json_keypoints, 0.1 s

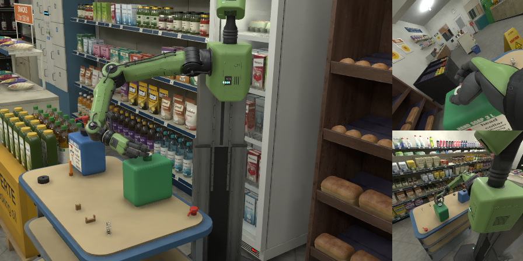R 348 -373 218, -9 94 -34, 100 9 0, 44, tips 15 17 124, 24 76 125, 6 76 125, -10 40 65. Base. Camera 1997 -370 801, -95 11 -29, 11 99 2
{"arm": {"points": [358.6, -485.6, 258.8, 316.1, -376.1, 218.4, 380.1, -370.1, 218.4], "thumb": [14.7, 17.1, 124.2], "index": [23.5, 76.5, 125.1], "middle": [6.0, 76.2, 125.3], "ring": [-10.2, 39.8, 64.6]}, "base": [0.0, 0.0, 0.000]}

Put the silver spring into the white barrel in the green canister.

{"arm": {"points": [358.7, -485.8, 260.2, 316.2, -376.4, 219.6, 380.0, -370.2, 220.1], "thumb": [14.8, 16.8, 124.3], "index": [23.5, 76.6, 125.1], "middle": [5.9, 76.4, 125.3], "ring": [-10.2, 39.9, 64.9]}, "base": [0.1, 0.0, 0.000]}
